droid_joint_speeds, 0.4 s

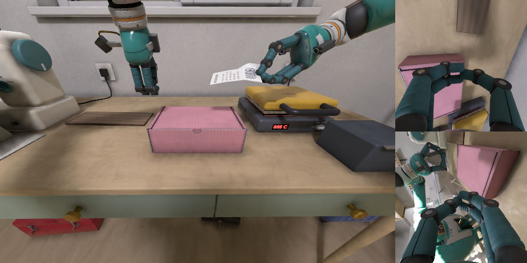R joints 100 67 -97 72 -8 73 -107, 530 -154 943, -23 87 -44, 11 -43 -90, 0, tips 0 -7 145, 12 4 147, -12 2 145. L joints 83 49 -53 104 -122 92 67, 567 125 894, 38 0 -93, 93 0 38, 0, tips 0 7 129, 12 -3 130, -12 -3 130. Torso joints 430. Base. Head 0 31. Camera 193 0 988, 85 0 -52, 0 -100 0

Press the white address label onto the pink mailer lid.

[0.01, -0.14, 0.01, -0.05, -0.04, -0.01, 0.03, 1.00, 0.000, 0.000, 0.000, 0.000, 0.000, 0.000, 0.000, 0.000, 0.000, 0.01, -0.02, -0.01, 0.00, -0.01, 0.01, 0.02, 1.00, 0.000, 0.000, 0.000, 0.000, 0.000, 0.000, 0.000, 0.000, 0.000, 0.000, 0.001, -0.001, 0.000, 0.00, 0.00]
